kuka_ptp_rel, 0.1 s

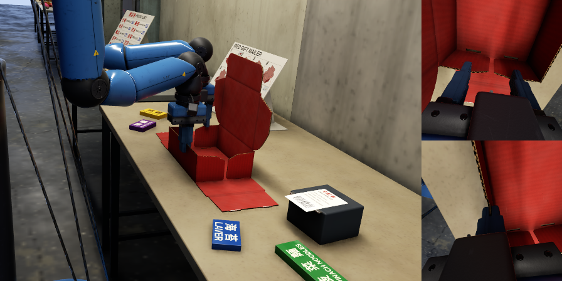R joints -28 -2 101 0 -98 -62, 384 -55 67, 1 0 -100, 100 0 1, 2. L joints -18 8 92 0 -100 -73, 466 93 87, 0 0 -100, -100 0 0, 64. Torso joints 777. Base. Camera -30 -1183 503, 38 87 -32, 92 -37 8

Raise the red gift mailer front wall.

R: GRIP(12.5)
L: GRIP(65.8)
